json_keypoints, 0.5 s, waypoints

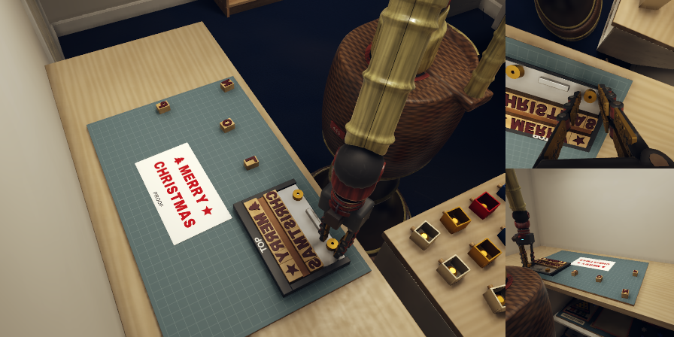R 449 292 53, 0 0 -100, -30 95 0, 34. Base. Camera 821 562 887, -31 -51 -80, -86 52 0
{"arm": {"points": [449.2, 291.2, 172.8, 456.9, 265.7, 52.7, 440.7, 317.5, 52.9]}, "base": [0.0, 0.0, 0.000]}

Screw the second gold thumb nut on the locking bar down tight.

{"arm": {"points": [449.1, 292.2, 173.3, 476.0, 287.6, 53.4, 422.4, 296.3, 53.3]}, "base": [0.1, 0.1, 0.000]}
